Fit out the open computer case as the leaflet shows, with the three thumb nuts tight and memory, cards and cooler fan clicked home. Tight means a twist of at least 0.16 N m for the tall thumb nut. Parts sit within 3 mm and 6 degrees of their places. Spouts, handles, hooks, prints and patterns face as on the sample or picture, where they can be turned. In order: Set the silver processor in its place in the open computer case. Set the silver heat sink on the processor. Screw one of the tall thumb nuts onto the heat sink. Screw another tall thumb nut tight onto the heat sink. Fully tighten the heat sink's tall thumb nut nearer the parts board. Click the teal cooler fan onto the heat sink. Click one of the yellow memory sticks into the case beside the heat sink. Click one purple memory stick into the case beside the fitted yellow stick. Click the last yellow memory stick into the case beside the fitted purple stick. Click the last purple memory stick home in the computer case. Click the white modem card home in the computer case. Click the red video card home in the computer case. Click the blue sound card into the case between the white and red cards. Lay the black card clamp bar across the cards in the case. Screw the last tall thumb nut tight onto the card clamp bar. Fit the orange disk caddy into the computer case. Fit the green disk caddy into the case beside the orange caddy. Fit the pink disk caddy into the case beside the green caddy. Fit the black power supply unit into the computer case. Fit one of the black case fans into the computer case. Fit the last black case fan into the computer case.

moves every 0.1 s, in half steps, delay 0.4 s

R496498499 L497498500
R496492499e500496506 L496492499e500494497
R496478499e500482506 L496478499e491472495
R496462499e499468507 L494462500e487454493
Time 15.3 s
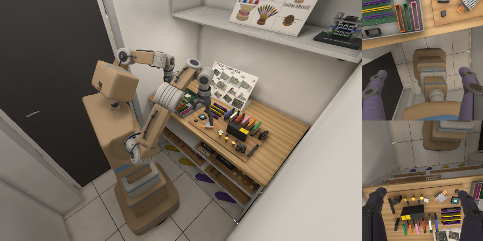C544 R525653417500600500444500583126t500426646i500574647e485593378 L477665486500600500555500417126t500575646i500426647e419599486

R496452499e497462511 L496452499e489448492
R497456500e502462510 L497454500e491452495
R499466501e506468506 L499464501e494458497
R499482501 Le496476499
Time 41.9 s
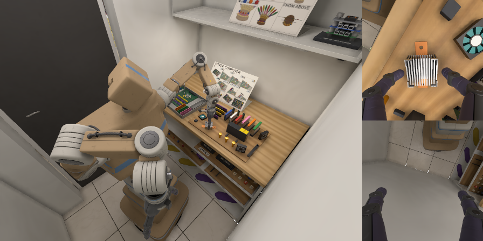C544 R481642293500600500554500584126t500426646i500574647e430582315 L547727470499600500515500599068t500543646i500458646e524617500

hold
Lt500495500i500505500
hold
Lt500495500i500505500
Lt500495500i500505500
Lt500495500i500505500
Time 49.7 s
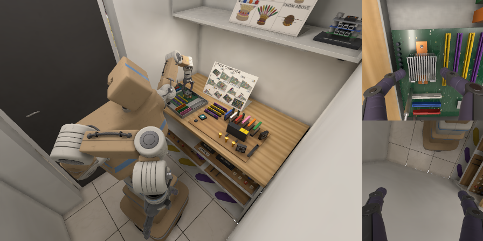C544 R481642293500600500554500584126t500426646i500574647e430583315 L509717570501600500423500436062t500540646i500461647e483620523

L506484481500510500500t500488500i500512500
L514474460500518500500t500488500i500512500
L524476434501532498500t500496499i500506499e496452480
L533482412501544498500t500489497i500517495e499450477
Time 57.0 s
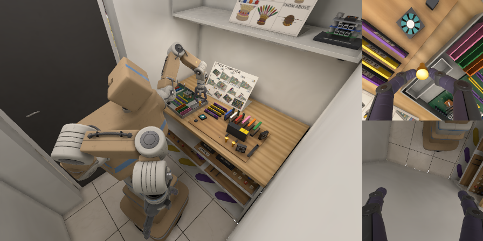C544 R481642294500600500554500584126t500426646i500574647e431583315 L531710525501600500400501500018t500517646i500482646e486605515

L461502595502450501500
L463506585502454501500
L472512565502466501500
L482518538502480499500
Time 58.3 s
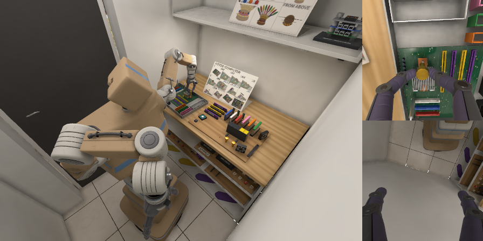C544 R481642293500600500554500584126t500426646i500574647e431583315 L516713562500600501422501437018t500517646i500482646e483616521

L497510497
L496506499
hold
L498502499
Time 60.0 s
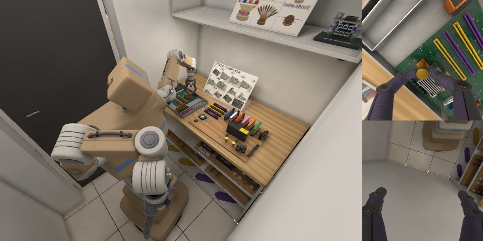C544 R481642294500600500554500584126t500426646i500574647e431583315 L516718562500600500401500517018t500518646i500483646e489615520

L498498499500612500500
L498498499500608500500
L498498499501610498500
L499498498501612498500
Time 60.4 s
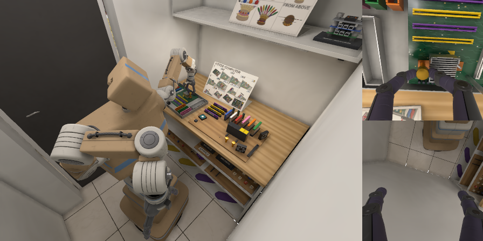C544 R481642293500600500554500584126t500426646i500574647e431583315 L516718562500600500447500585018t500518646i500483646e494613518

L499498498500608500500
L498498499500610500500
L498498499500612500500
L499498498500610500500
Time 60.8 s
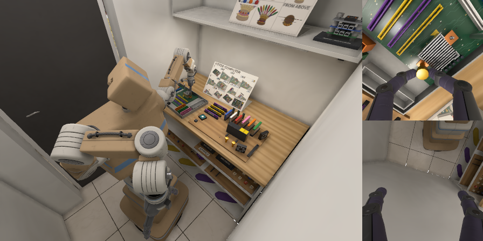C544 R481642294500600500554500584126t500426646i500574647e431583315 L515718562500600500527500596018t500518646i500483646e499612515

L499498498500610500500
L499500498500610500500
L499498498498612499500
L498498499498612499500
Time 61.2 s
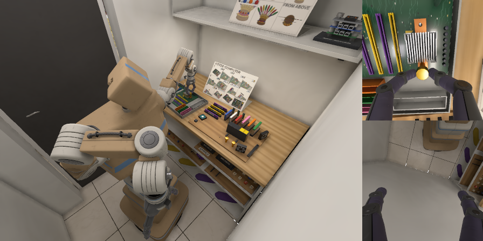C544 R481642293500600500554500584126t500426646i500574647e431583315 L516718562500600500589500545018t500518646i500483646e505614514

L496500499500612500500
L497498497501608498500
L497498497500610500500
L496500499500610500500
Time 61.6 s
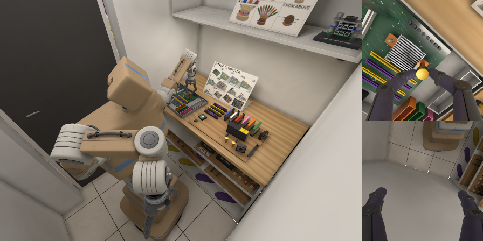C544 R481642294500600500554500584126t500426646i500574647e430583315 L516719562500600500593500464018t500517646i500482646e509617513

L498500499500610500500
L496498499498610499500
L496498499498610499500
L498500499500612500500
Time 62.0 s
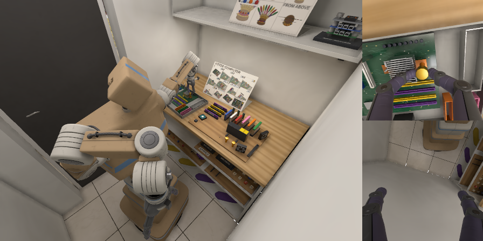C544 R481642294500600500554500584126t500426646i500574647e430583315 L516719562500600500536501407018t500517646i500482646e513621512

L498498499500600500500
L498498499501562498500
L498500499501522498500
hold
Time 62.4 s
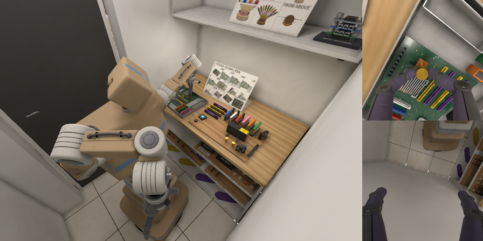C544 R481642294500600500554500584126t500426646i500574647e430583315 L516719562500600500455500411018t500517646i500482646e516626511

hold
Lt500493497i500510497
Lt500498499i500504499
Lt500501500i500499500
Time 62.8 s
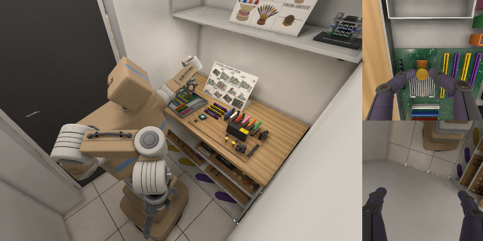C544 R481642293500600500554500584126t500426646i500574647e430583315 L516719562500600500424500435018t500517646i500482646e517627511

Lt500503500i500497500
Lt500504500i500496500
hold
Lt500503500
L496496499500500500500
L496496499500492500500
L498496499500454500500
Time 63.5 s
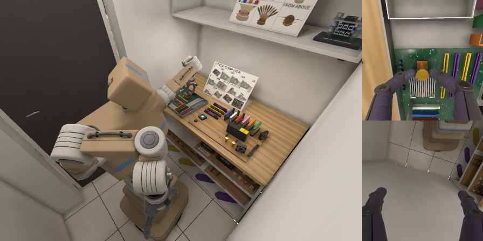C544 R481642294500600500554500584126t500426646i500574647e430583315 L516719562500600500424500434026t500521646i500479646e517627511

L498496499500414500500
L498496499500398500500
L498496501500392500500
L498496501500392500500
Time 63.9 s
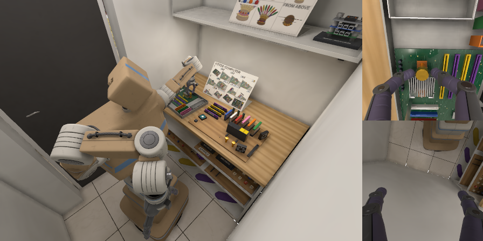C544 R481642293500600500554500584126t500426646i500574647e430583315 L516719562500600500435500424029t500523646i500478647e516627511

L498496499500390500500
L496496499500392500500
L496498501500390500500
L498496501502392501500
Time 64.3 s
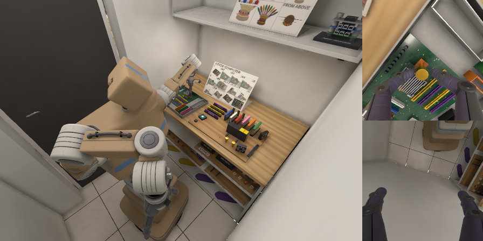C544 R481642294500600500554500584126t500426646i500574647e430583315 L516719562500600500509500400029t500523646i500477647e514623512

L498496499502392501500
L496496499500392500500
L496498499500392500500
L498496499500392500500
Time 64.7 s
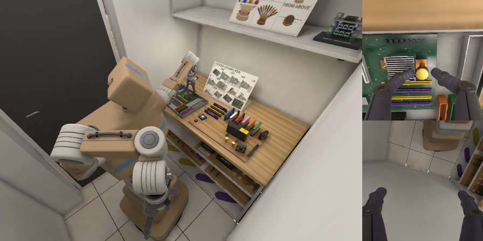C544 R481642294500600500554500584126t500426646i500574647e430583315 L516719562500600500579500439029t500523646i500477647e510618513

L498496499500392500500
L498496499500392500500
L496498499500394500500
L496498499500394500500e488498505
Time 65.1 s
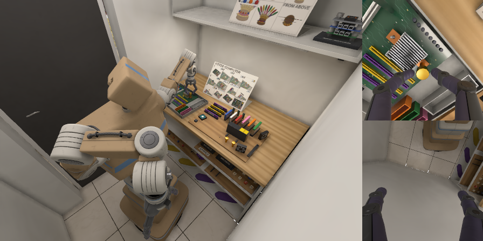C544 R481642294500600500554500584126t500426646i500574647e430583315 L516719562500600500599500516029t500523646i500477647e505615514

L498496499500394500500
L498496499499390502500
L498496499500390500500
L498496499500390500500
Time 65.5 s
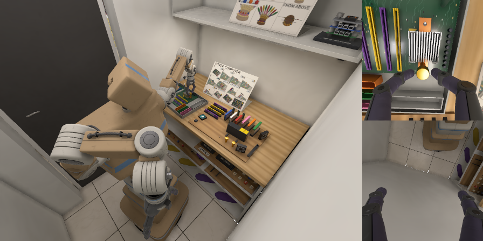C544 R481642294500600500554500584126t500426646i500574647e430583315 L515719562501600500557500582029t500523646i500477647e501613515

L499498498500394500500
L498498499500394500500
L498496499500400500500
L498496499500438500500
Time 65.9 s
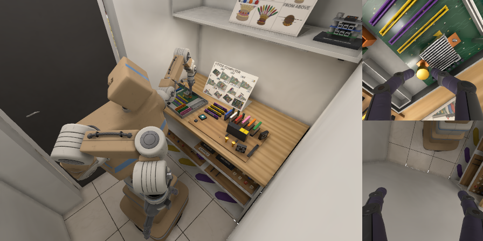C544 R481642294500600500554500584126t500426646i500574647e430583315 L516719562500600500478500597029t500523646i500477647e496612517

L498498499500478500500
hold
hold
L496496501t500495500i500505500
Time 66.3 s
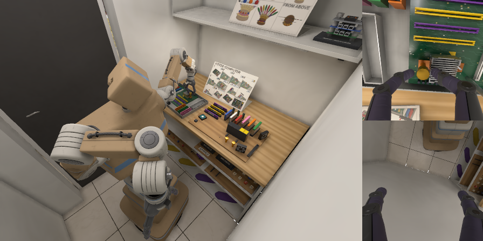C544 R481642294500600500554500584126t500426646i500574647e431583315 L516719562500600500422500563029t500523646i500477647e492613519

L496496501500508500500
L496496501500546500500i500505500
L496498499500584500500t500495500i500502500
L496498499500602500500t500499500i500503499
L496496499500606500500t500495498i500509497
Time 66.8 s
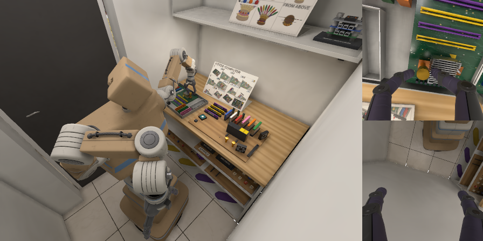C544 R481642294500600500554500584126t500426646i500574647e431583315 L516719562500600500422500562025t500521646i500479647e492613519

L498496499500608500500t500492497i500514495
L498498499500608500500t500491496i500515494
L498496499501606498500t500490496
L498496499501608498500i500514495
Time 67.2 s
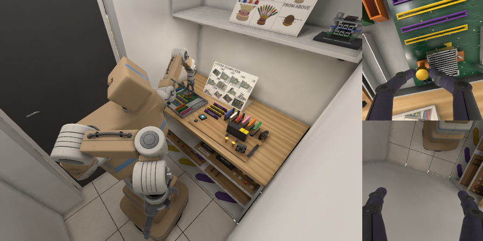C544 R481642293500600500554500584126t500426646i500574647e430583315 L515719562500600500472500596021t500518646i500481647e496613517

L496496499500606500500
L497496497500606500500
L497496497500608500500
L497496497500608500500
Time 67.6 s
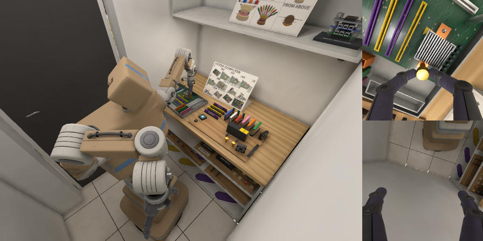C544 R481642294500600500554500584126t500426646i500574647e430583315 L515719562500600500551500586018t500518646i500483646e501613515

L497496497500608500500
L497496497498606499500
L497496497498606499500
L496496499501610498500
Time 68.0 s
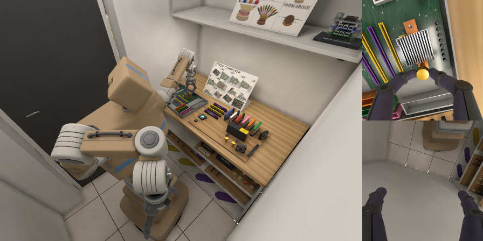C544 R481642294500600500554500584126t500426646i500574647e430583315 L516719562500600500597500523018t500518646i500483646e506615513

L494496498501608498500
L495496496500606500500
L494498498500606500500
L494498498500606500500
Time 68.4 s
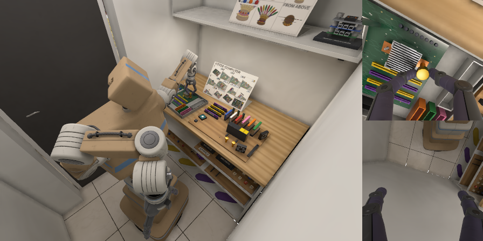C544 R481642294500600500554500584126t500426646i500574647e430583315 L516719562500600500584500445018t500518646i500483646e511618512

L494496498500606500500
L494496498499608502500
L494496498500606500500
L494498498500598500500
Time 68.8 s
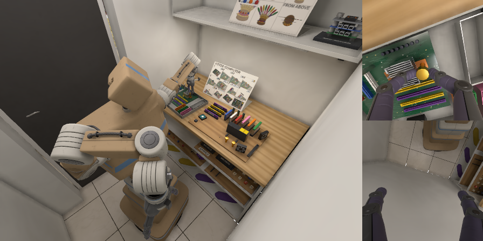C544 R481642293500600500554500584126t500426646i500574647e430583315 L516719562500600500518500402018t500518646i500483646e514623512

L494496500500562500500
L496496501500522500500
hold
hold
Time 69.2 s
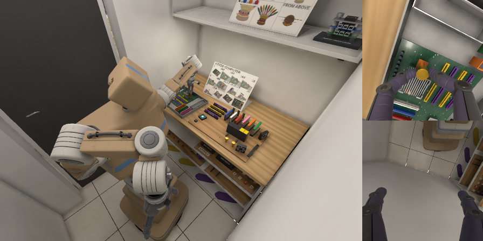C544 R481642294500600500554500584126t500426646i500574647e430583315 L516719562500600500442500419018t500517645i500482646e517627511

Lt500493497i500511496
Lt500498499i500504499
Lt500501500i500499500
Lt500503500i500497500
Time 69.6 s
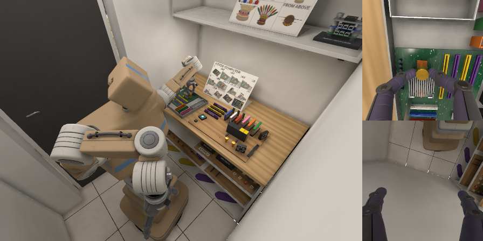C544 R481642293500600500554500584126t500426646i500574647e430583315 L516719562500600500428500431020t500518646i500481647e517627511

Lt500504500i500496500
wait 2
Lt500501500
L498498499500492500500t500501500
L498496499500456500500
L498496499500418500500
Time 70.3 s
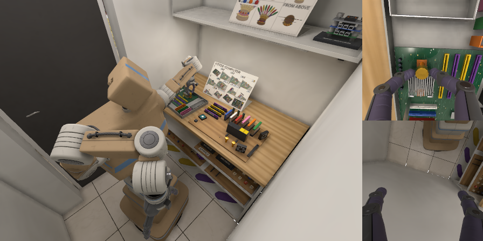C544 R481642294500600500554500584126t500426646i500574647e430583315 L515719562500600500428500431028t500522646i500477647e516627511

L496496499500402500500
L496496499500398500500
L498498499500400500500
L498498499500398500500
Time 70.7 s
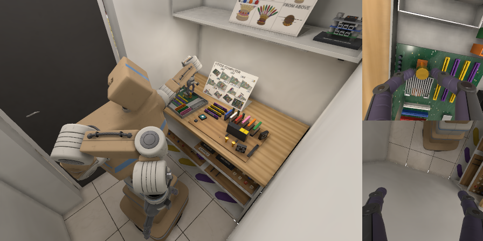C544 R481642294500600500554500584126t500426646i500574647e430583315 L515719562500600500453500411029t500523646i500477647e516626512

L498496499501398498500
L498496499500396500500
L498496499500396500500
L496496499502398501500
